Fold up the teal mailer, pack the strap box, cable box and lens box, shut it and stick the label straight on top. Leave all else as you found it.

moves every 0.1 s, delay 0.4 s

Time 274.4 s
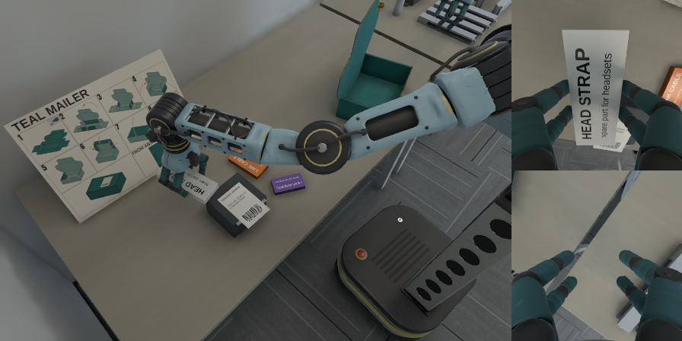C554 R662685548469595497514508599052t519466631i519534631m481534631r481466631e714629481 L452681374500600500553500585051t519532630i519465631m481465631r481532631e524623350

hold
hold
hold
hold
hold
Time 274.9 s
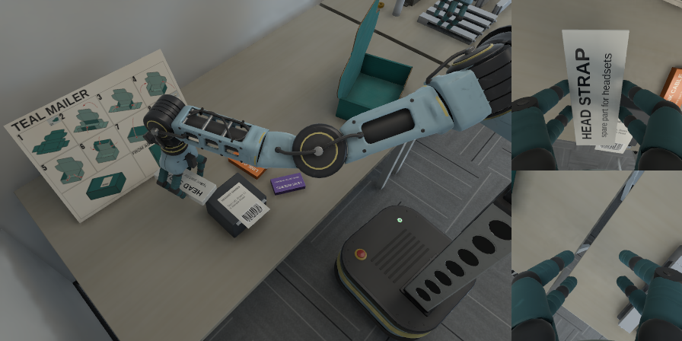C554 R662684547469595497514508599052t519466631i519534631m481534631r481466631e714629481 L452681374500600500553500585051t519532630i519465631m481465631r481532631e524623349

L521499507500505500500
L542500515500510500500
L559500520500514500500
L565500521500515499500
L565499521500515499500
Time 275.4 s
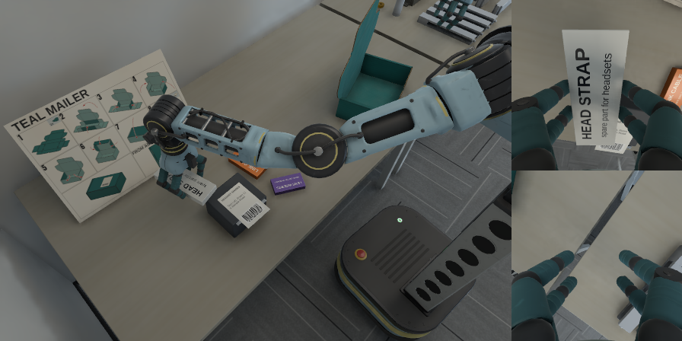C554 R662684547469595497514508599052t519466631i519534631m481534631r481466631e714629481 L452681374500600500553500585051t519532630i519465631m481465631r481532631e525624348

L565500522501515498500
L564500522501515498500
L564501522501515498500
L564501522500515499500
L564501522500515499500
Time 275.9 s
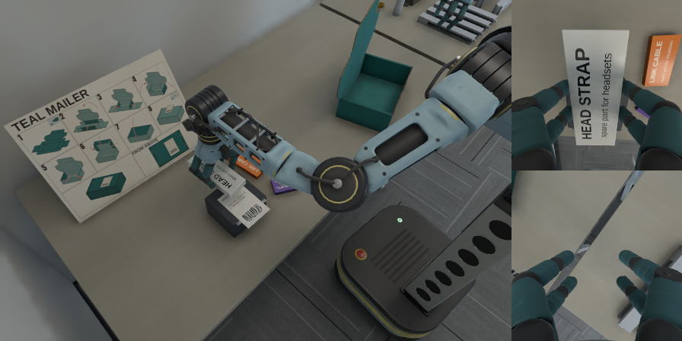C554 R662684547469595497514508599052t519466631i519534631m481534631r481466631e714629481 L476681382498600499569502572051t519532630i519465631m481465631r481532631e535629331

L563500522500515499500e508505494
L563500522500515498500e506505498
L563500522500515498500e505507502
L564500522501515498500e504510506
L563500522501515499500
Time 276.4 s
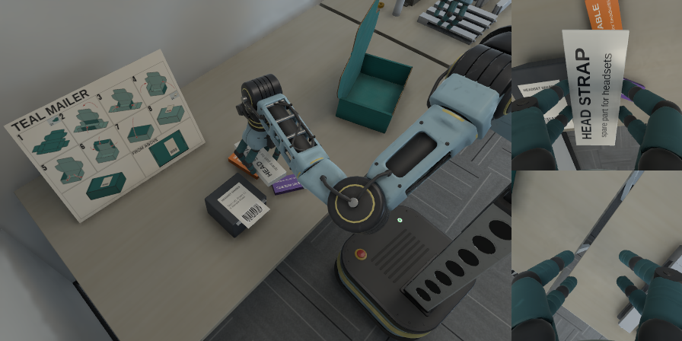C554 R662684547469595497514508599052t519466631i519534631m481534631r481466631e714629481 L503682392498600500584502555051t519532630i519465631m481465631r481532631e541632325

L563500522501515499500
L563500522500515499500
L563500523500515499500e501517524
L563500524500515499500e497515529
L562500525501515499500e495512535
